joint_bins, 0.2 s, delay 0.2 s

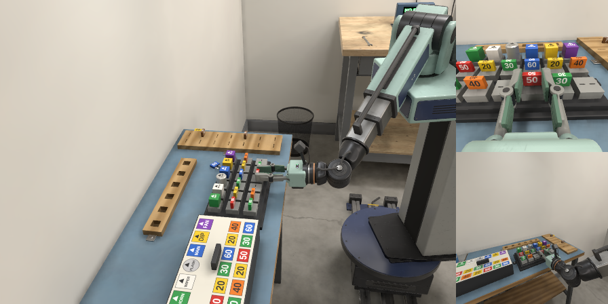R joints -46 60 58 58 -102 -62 -58, 618 304 887, 97 -24 -7, -24 -97 0, 28. Torso joints 701. Base. Camera 709 1254 1588, 0 -84 -54, -100 3 -6

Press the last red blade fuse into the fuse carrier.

128 128 128 128 125 127 129 0 128 128 128 128
